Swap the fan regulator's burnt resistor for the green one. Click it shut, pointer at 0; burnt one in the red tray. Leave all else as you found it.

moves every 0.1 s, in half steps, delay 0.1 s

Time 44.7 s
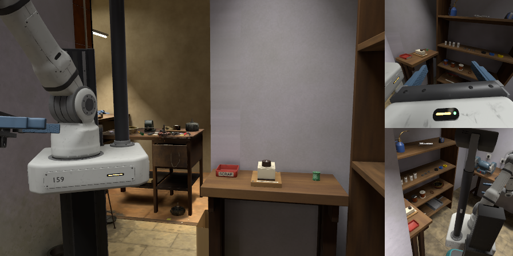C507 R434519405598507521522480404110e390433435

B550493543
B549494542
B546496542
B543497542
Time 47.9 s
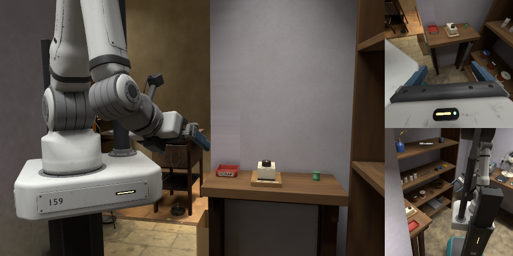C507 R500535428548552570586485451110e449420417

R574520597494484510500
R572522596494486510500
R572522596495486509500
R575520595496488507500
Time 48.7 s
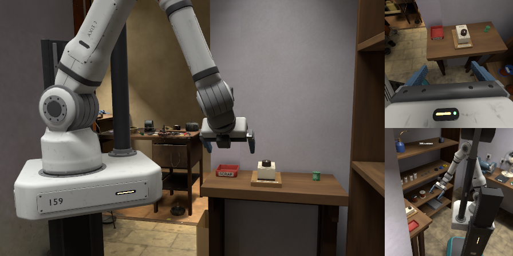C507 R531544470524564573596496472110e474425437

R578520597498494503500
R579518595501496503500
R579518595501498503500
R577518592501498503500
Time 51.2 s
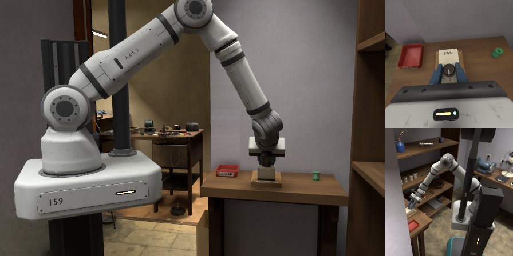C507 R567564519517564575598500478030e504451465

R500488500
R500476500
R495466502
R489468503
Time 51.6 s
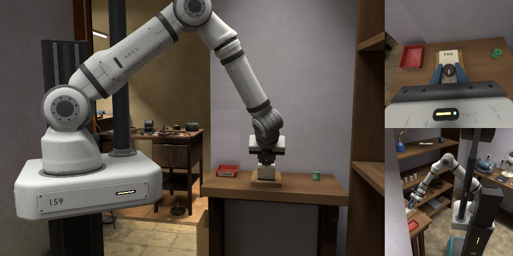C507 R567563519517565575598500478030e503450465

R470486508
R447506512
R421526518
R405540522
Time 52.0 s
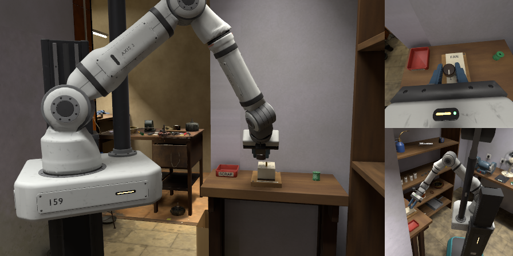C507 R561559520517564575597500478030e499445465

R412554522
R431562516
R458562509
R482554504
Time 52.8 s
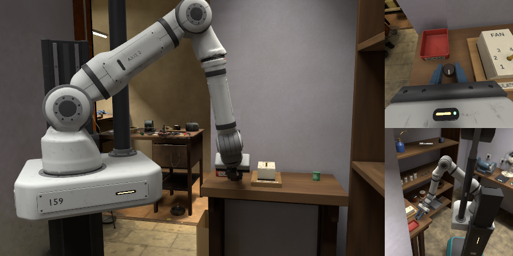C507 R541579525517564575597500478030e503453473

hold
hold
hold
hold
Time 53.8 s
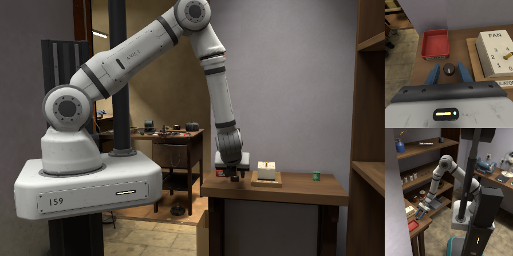C507 R541576524517564575597500478050e502452472

R527424469
R550432476
R580452488
R598472498
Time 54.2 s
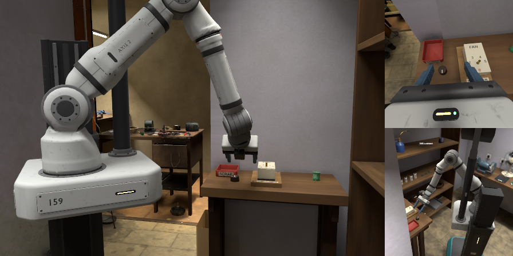C507 R546562518517564575597499478076e495442465

R592496508
R572516515503500499500
R546534521
R526544524
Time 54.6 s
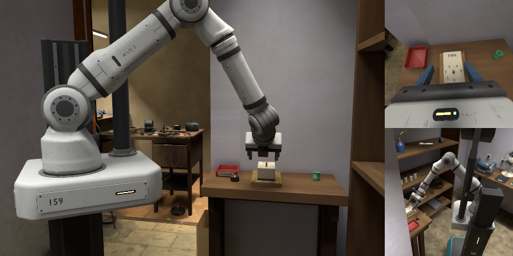C507 R564560519517564575598500478076e501448465

R512546523
R505540519
R502530513
R502522508498502499460
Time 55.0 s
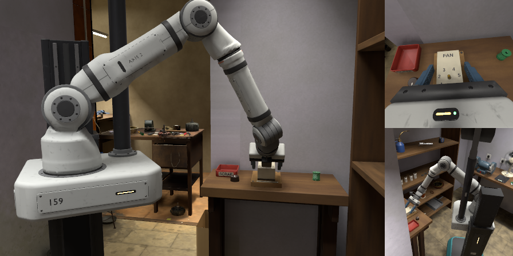C507 R568570524517563575598500478076e507456468

R502514505498500499460
R500508504500500500460
R499502502500500500460
R499502502500500500490
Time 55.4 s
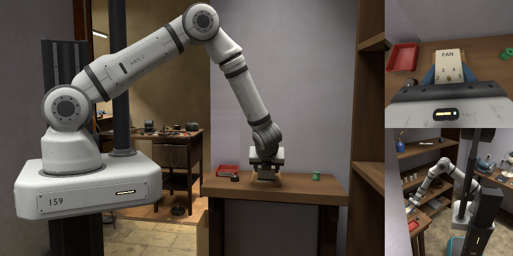C507 R569573525517564575598499478058e508458469

R499502502500500500490
R499502502500500500490
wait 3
R499486502
R500468500
R500448500
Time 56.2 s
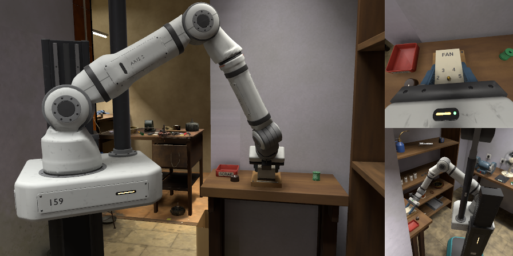C507 R569571525517564575598500478057e508458469

R498444499
R503442499
R507446495
R528468483
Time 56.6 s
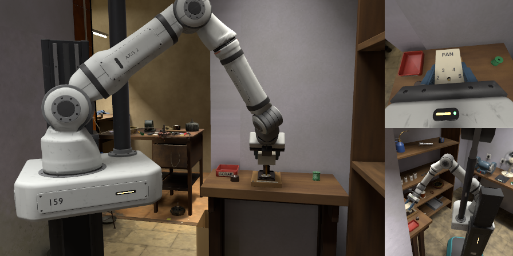C507 R569559525517564575598499478057e503450468

R551494471
R578514455
R595528446
R590550450
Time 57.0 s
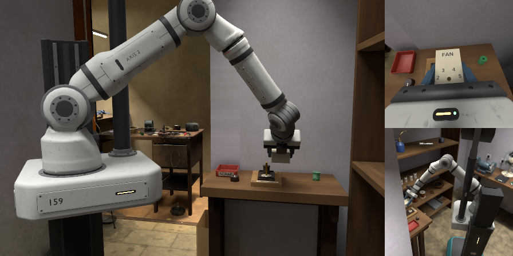C507 R579558519517564575598500478057e506453464

R573568461
R543570476501502498500
R520564488
R505548498
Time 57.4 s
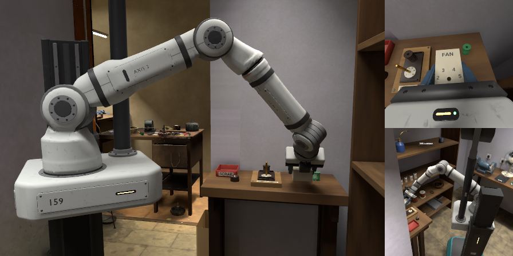C507 R594571510517564575598500478057e516470459

R502532501500500500515
R500518500
R498508499
hold
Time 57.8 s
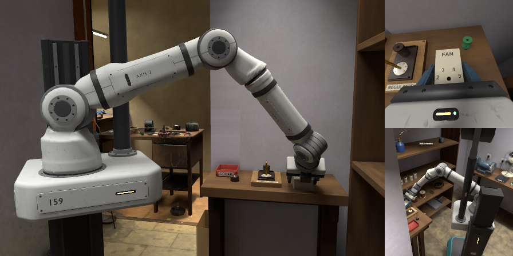C507 R595578510517563575598500478069e519476459

hold
hold
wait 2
R498488495
R497472489
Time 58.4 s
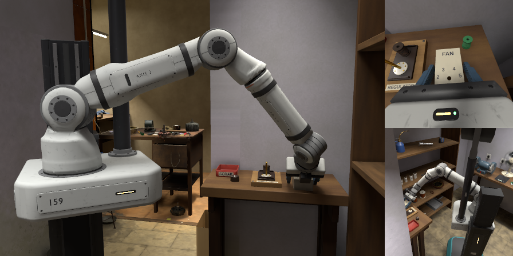C507 R595579510517563575598500478072e519476459

R492450482
R484438479500500500472
R468440496
R450450520
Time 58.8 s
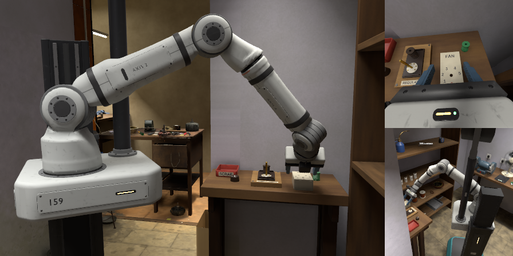C507 R592568506518563575597500478070e516468457

R432456544
R417462557
R419476562
R434496559
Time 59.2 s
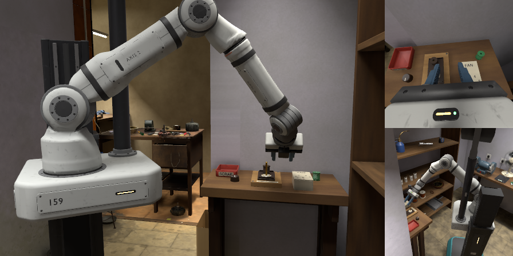C507 R577559516518563575597499478044e507454461

R458524554
R476546546
R492550535
R501544523
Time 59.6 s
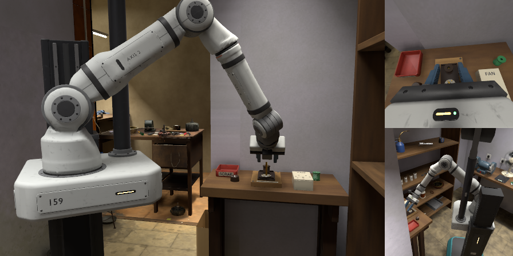C507 R569564526517563575597500478044e504453469

R504532514
R502522508500500500460
R502512505500500500460
R500506504501500498460
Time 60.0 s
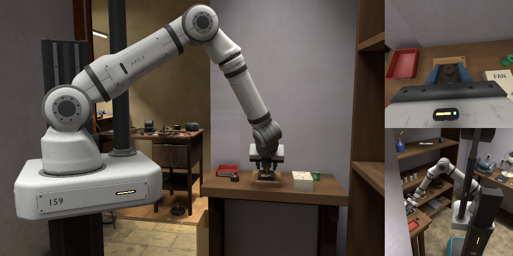C507 R570572530517563575598500478044e507459472

R501504503500500500460
R500502500500500500467
R500500500
hold
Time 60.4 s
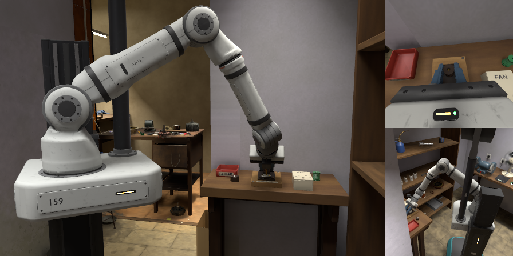C507 R570572530518563576597499478025e508459472

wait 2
R500486500
R500470500
R495454502
R488452505
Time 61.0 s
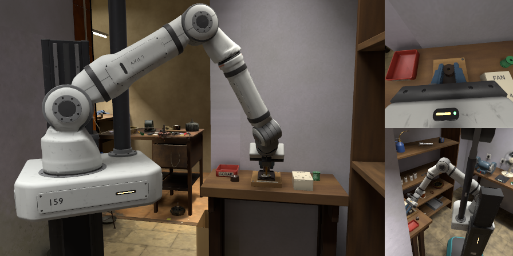C507 R570569530518563576597499478025e507457472

R467472518
R444496530
R419512546
R401518554
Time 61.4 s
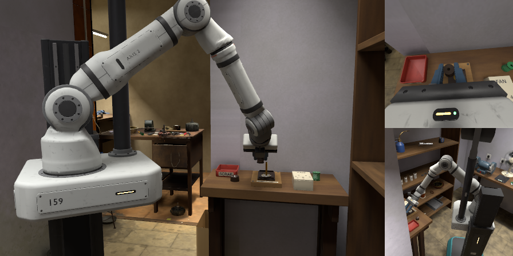C507 R563563534518563576597499478025e501451474

R398520555
R405520550
R431514537
R458508522
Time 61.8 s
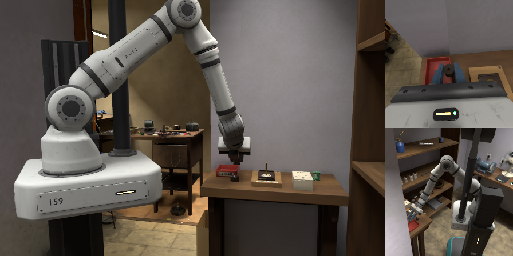C507 R542568546518563576597499477025e495448483

R481504510
hold
hold
hold
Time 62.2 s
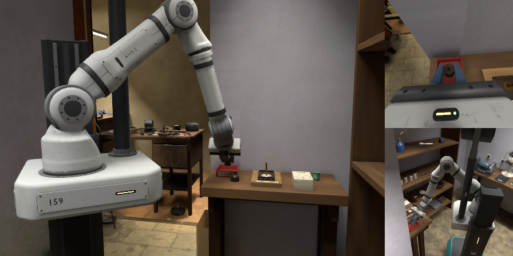C507 R537569549518563576597499478025e493447486

R501508498
R502516501
R502526501
R500530500
R500528500
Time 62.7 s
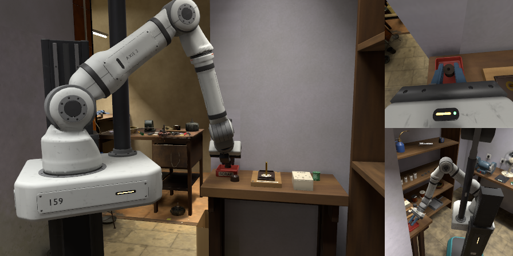C507 R537572549518563576597499478025e495450487

R500518500500500500510
R500510500
R500504500
R500502500
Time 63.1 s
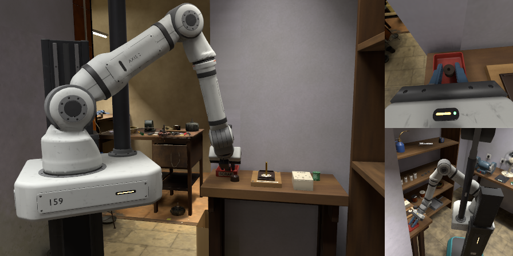C507 R537577549518563576597500478034e497453489

hold
hold
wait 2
R498486495
R498472487
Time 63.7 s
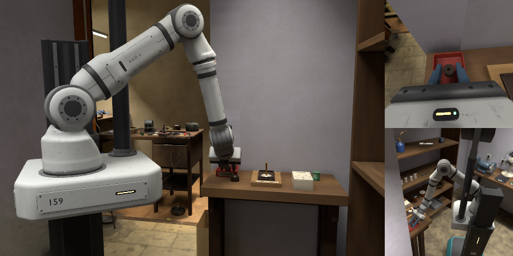C507 R537577549518563576597500478035e497454489

R504456477
R514450471500500500509
R542462471497500501500
R570482470
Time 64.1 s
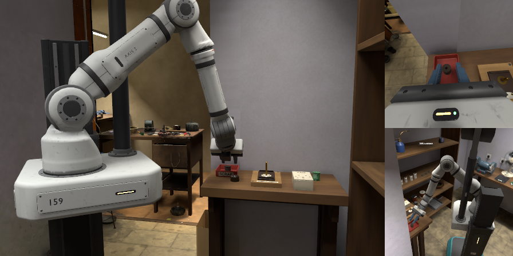C507 R539568544518563576597499478035e494447484

R597498470495500502500
R614502468495500502500
R622502468495500502500
R620502467495500502500
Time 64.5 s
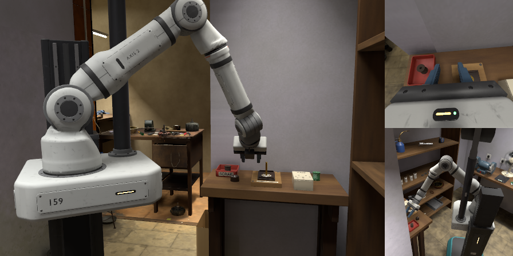C507 R557567538517566573598500478044e500450477

R620502467496500500500
R620502467496502500500
R623504466495502502500
R622502468494500499500
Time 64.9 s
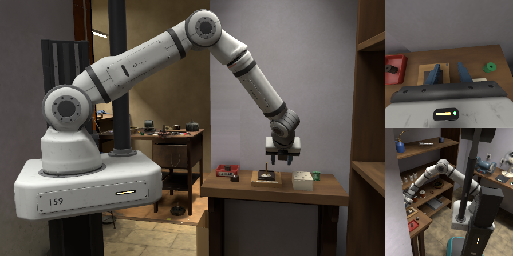C507 R583567530516569571598500478044e509462472

R612502469496500500500
R598502473496502500500
R571502480
R544500491
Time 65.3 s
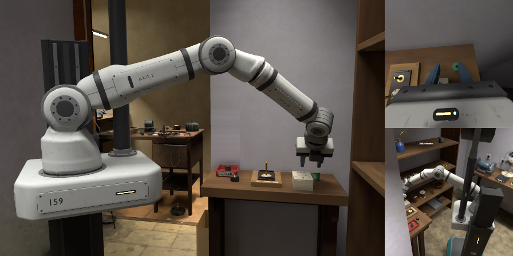C507 R609568523515572567598500478044e519479468

R521498496500500500500
hold
hold
R499500502
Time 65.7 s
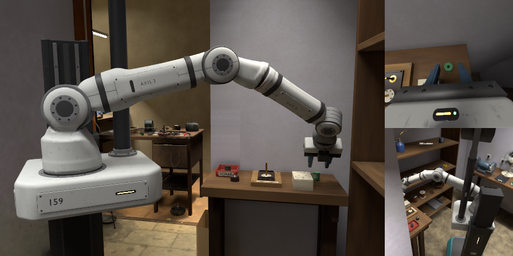C507 R613568522515572567598500478044e521486467

hold
hold
R499512506
R500526512
R500538516
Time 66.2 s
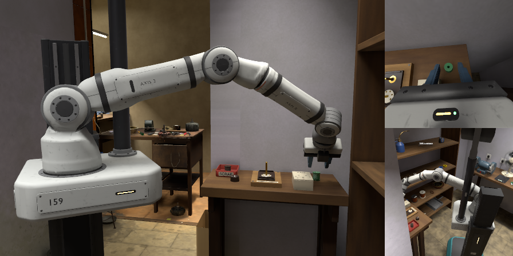C507 R612569522515572567598500478044e521487468

R502538517
R501532514
R502522513499500497460
R502514508499500497460
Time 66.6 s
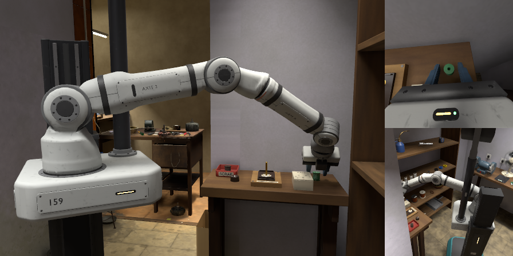C507 R613576526515572567598500478044e522493470

R500508504500500500460
R500504500500500500460
R500500500500500500500
hold
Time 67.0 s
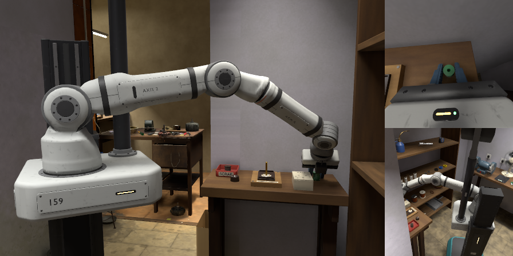C507 R613579527516572567598499478028e522495470

hold
R500500500
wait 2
R500484500
R495468502
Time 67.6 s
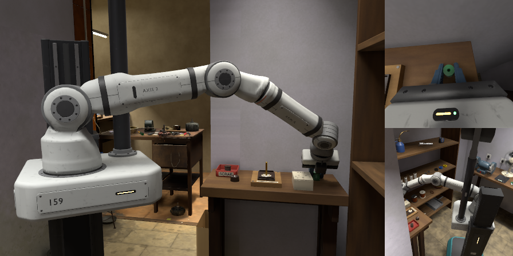C507 R613579527516572567598499478024e522495470

R474456501
R450456504
R418462507
R392472508
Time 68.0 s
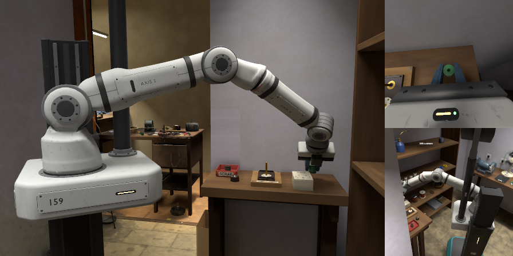C507 R608571527516572567597499478024e519483471

R376478508
R375480510
R389482509
R411486507
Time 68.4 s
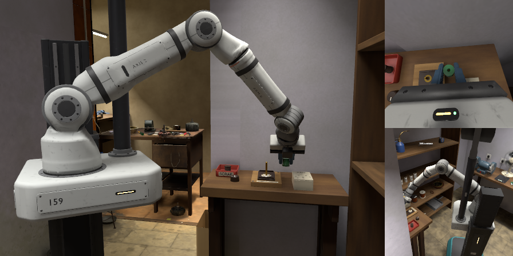C507 R583566529517572567597499477024e508460472

R445498504
R471510502
R490510501
hold
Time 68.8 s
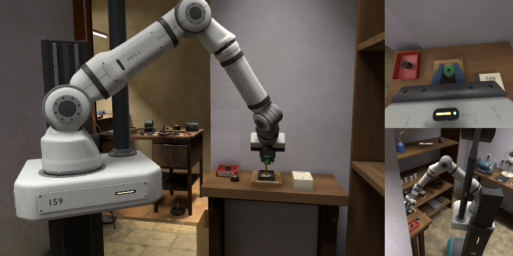C507 R570565530516572567597499478024e503453473

hold
R500506500
R499512502
R499514502
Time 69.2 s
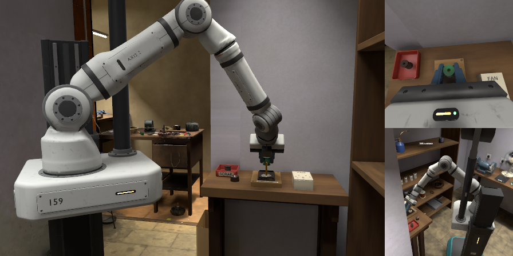C507 R570566531516572567598499478024e503453474

R500516500
R500520500
R500524500
R500524500498500499500
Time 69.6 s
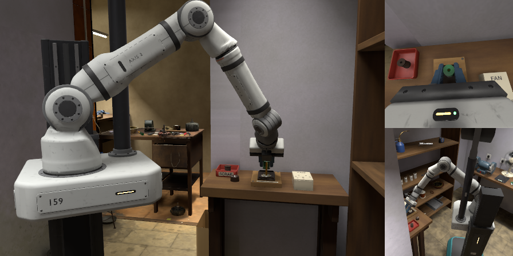C507 R570570531516572567598499478024e505455474

R500520500
R500512500
hold
hold
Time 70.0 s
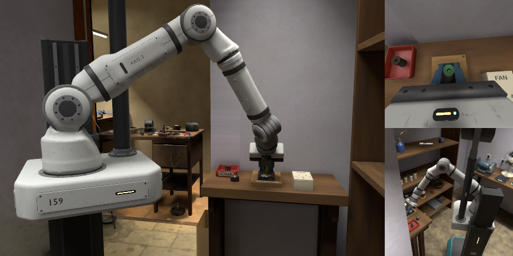C507 R570573531516572567598499478024e506458475

R500504500500500500516
hold
hold
hold
hold
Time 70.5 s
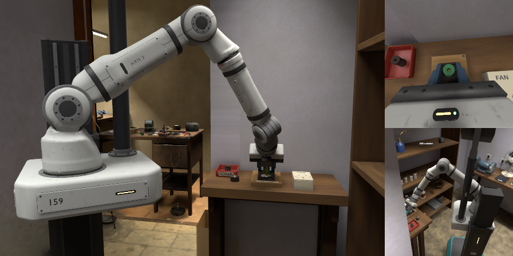C507 R570574531516572567598499478039e506458475

hold
R499492497
R497476489
R497454477500500500536
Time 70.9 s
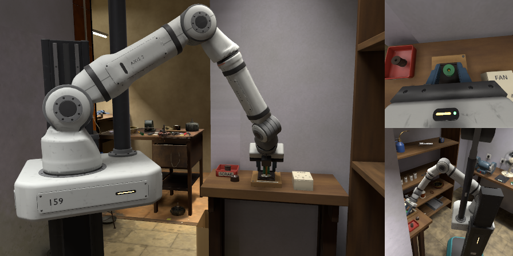C507 R570573530516572567598499478040e506458475

R498430462
R512428450504500500500
R531446442507500499500
R557480436512500500500
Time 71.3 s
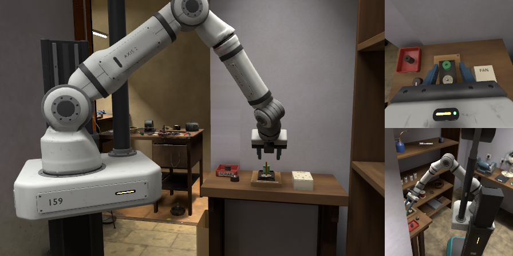C507 R571559522517571568597499478056e501449469

R581512433515500497500
R588532437518500496500
R579536446515500497500
R556534465511500497500
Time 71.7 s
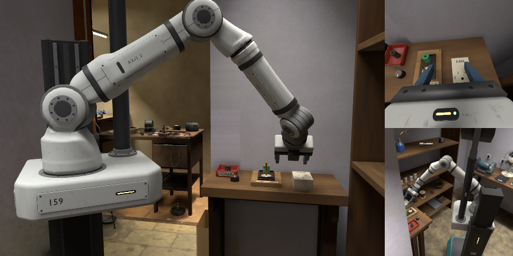C507 R587562508517563576598500478076e510458459

R532532488
R514524503
R504510505
hold
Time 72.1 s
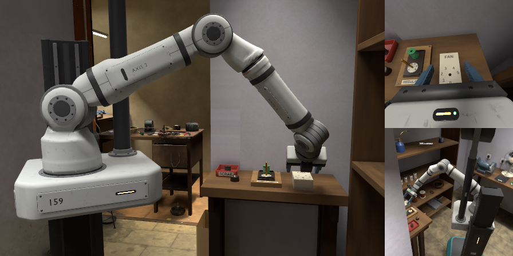C507 R594568505518560578598499478076e516469455

hold
R502510505
R503522511503502499500
R505534516
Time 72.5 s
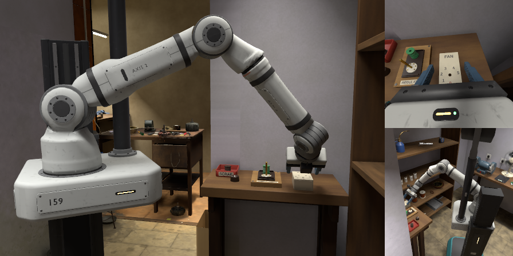C507 R594570506518560578597499478076e516469456

R505536516
R503532515
R502524513500500500460
R502514508500500500460
